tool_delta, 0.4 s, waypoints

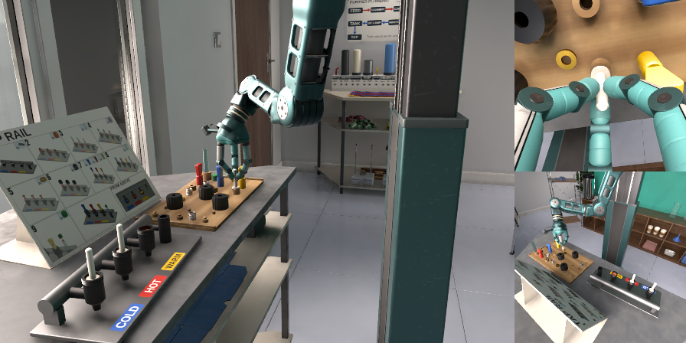R -74 370 1215, 0 100 0, 86 0 52, 6, tips 0 -10 153, 11 6 153, -10 6 153. Base. Camera 439, -1 29 96, 100 3 0

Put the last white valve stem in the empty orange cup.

R499501483500500500494t500513493i483490489m517490489 B500500500
